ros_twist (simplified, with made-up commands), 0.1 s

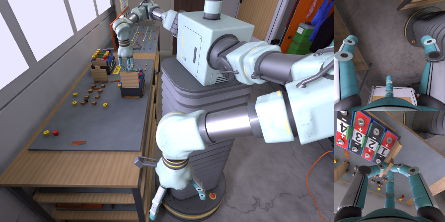R 311 -390 226, -2 -4 -100, 35 94 -4, 4, tips 0 -12 147, 6 7 143, -5 7 144. L 333 418 235, 0 0 -100, 0 -100 0, 142, tips 0 82 147, 71 -41 147, -71 -41 147. Base. Camera 438 640 729, -27 -72 -64, -94 34 1

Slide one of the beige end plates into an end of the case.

right_twist: {linear: {x: -0.001, y: -0.002, z: -0.008}, angular: {x: 0.00, y: 0.00, z: 0.00}}
right_gripper: {position: 0.010}
right_thumb: {thumb_x: 0.000, thumb_y: 0.000, thumb_z: 0.000}
right_index: {index_x: 0.000, index_y: 0.000, index_z: 0.000}
right_middle: {middle_x: 0.000, middle_y: 0.000, middle_z: 0.000}
left_twist: {linear: {x: 0.000, y: 0.000, z: 0.000}, angular: {x: 0.00, y: 0.00, z: 0.00}}
left_gripper: {position: 0.142}
left_thumb: {thumb_x: 0.000, thumb_y: 0.000, thumb_z: 0.000}
left_index: {index_x: 0.000, index_y: 0.000, index_z: 0.000}
left_middle: {middle_x: 0.000, middle_y: 0.000, middle_z: 0.000}
cmd_vel: {linear: {x: 0.000, y: 0.000}, angular: {z: 0.00}}
